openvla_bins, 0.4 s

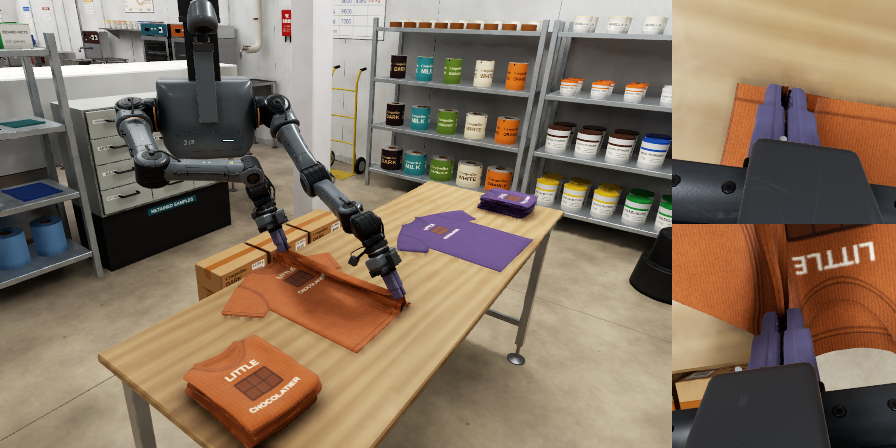R -174 78 1496, 38 92 7, -60 31 -74, 7. L 175 193 1265, 44 90 2, -60 31 -74, 6. Base. Camera 730, 2 -92 -40

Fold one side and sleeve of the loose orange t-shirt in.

118 113 106 127 129 127 21 121 116 112 126 129 127 20 128 128 128
